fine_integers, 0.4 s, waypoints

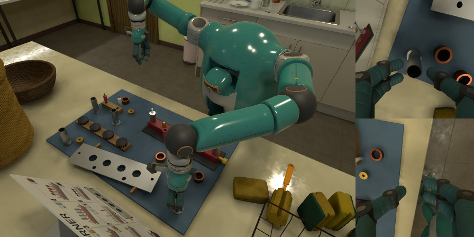R 323 -315 190, -1 1 -100, -89 -45 0, 24, tips 0 -21 145, 12 21 147, -12 20 146. L 606 261 91, 0 0 -100, -80 -60 0, 34, tips 0 26 145, 12 -24 146, -12 -25 146. Base. Camera 833 493 683, -50 -54 -67, -75 66 2
32255,-31543,19005,-26728,16377,167,2441,0,-2128,14517,1152,2052,14650,-1151,1995,14616,60602,26150,9148,-28085,14014,64,3354,0,2614,14533,1151,-2433,14641,-1152,-2466,14603,0,0,0

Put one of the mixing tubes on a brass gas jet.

32258,-31539,19019,-26725,16378,163,2483,0,-2155,14481,1151,2086,14655,-1152,1993,14610,60547,26088,7966,-28136,13992,33,3399,0,2652,14529,1152,-2454,14635,-1152,-2497,14598,-20,5,0
